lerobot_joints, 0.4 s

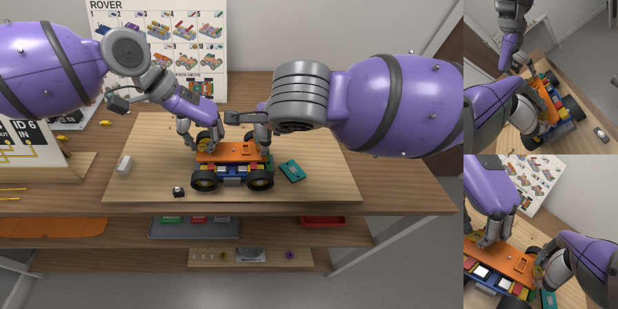R joints 109 38 -86 122 45 -88 84, 502 -68 903, -1 1 -100, 100 -3 -1, 17, tips 14 29 124, 24 61 125, 6 60 125, -10 41 57. L joints 114 43 -89 97 109 -59 -43, 498 64 903, 0 1 -100, 0 100 1, 17, tips 16 -28 124, 24 -60 126, 6 -60 125, -10 -42 57. Torso joints 379. Base. Head 0 50. Camera 179 0 1254, 64 0 -77, 0 -100 0
{"right_j1.pos": 108.7, "right_j2.pos": 38.2, "right_j3.pos": -85.5, "right_j4.pos": 121.5, "right_j5.pos": 44.6, "right_j6.pos": -88.3, "right_j7.pos": 84.2, "right_grip.pos": 18, "right_thumb_x.pos": 13.7, "right_thumb_y.pos": 28.5, "right_thumb_z.pos": 124.2, "right_index_x.pos": 24.3, "right_index_y.pos": 60.8, "right_index_z.pos": 125.3, "right_middle_x.pos": 6.3, "right_middle_y.pos": 60.1, "right_middle_z.pos": 125.1, "right_ring_x.pos": -9.8, "right_ring_y.pos": 41.3, "right_ring_z.pos": 56.5, "left_j1.pos": 113.7, "left_j2.pos": 43.1, "left_j3.pos": -88.8, "left_j4.pos": 97.3, "left_j5.pos": 109.0, "left_j6.pos": -58.6, "left_j7.pos": -43.1, "left_grip.pos": 18, "left_thumb_x.pos": 16.0, "left_thumb_y.pos": -28.4, "left_thumb_z.pos": 124.0, "left_index_x.pos": 24.3, "left_index_y.pos": -60.4, "left_index_z.pos": 125.8, "left_middle_x.pos": 6.3, "left_middle_y.pos": -60.1, "left_middle_z.pos": 125.4, "left_ring_x.pos": -10.0, "left_ring_y.pos": -41.8, "left_ring_z.pos": 56.7, "t1.pos": 379.0, "forward.pos": 0.0, "left.pos": 0.0, "turn_left.pos": 0.0, "pan.pos": 0.1, "tilt.pos": 50.1}

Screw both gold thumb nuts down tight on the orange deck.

{"right_j1.pos": 108.5, "right_j2.pos": 35.0, "right_j3.pos": -84.7, "right_j4.pos": 120.4, "right_j5.pos": 44.2, "right_j6.pos": -95.5, "right_j7.pos": 91.2, "right_grip.pos": 19, "right_thumb_x.pos": 14.2, "right_thumb_y.pos": 27.3, "right_thumb_z.pos": 124.2, "right_index_x.pos": 24.3, "right_index_y.pos": 61.8, "right_index_z.pos": 125.3, "right_middle_x.pos": 6.3, "right_middle_y.pos": 61.3, "right_middle_z.pos": 125.3, "right_ring_x.pos": -9.4, "right_ring_y.pos": 40.8, "right_ring_z.pos": 56.2, "left_j1.pos": 112.5, "left_j2.pos": 40.9, "left_j3.pos": -86.2, "left_j4.pos": 92.9, "left_j5.pos": 112.8, "left_j6.pos": -64.8, "left_j7.pos": -52.8, "left_grip.pos": 19, "left_thumb_x.pos": 15.9, "left_thumb_y.pos": -27.4, "left_thumb_z.pos": 124.0, "left_index_x.pos": 24.3, "left_index_y.pos": -61.5, "left_index_z.pos": 125.9, "left_middle_x.pos": 6.3, "left_middle_y.pos": -61.2, "left_middle_z.pos": 125.5, "left_ring_x.pos": -10.0, "left_ring_y.pos": -41.0, "left_ring_z.pos": 57.4, "t1.pos": 379.0, "forward.pos": 0.0, "left.pos": 0.0, "turn_left.pos": 0.0, "pan.pos": 0.1, "tilt.pos": 50.0}
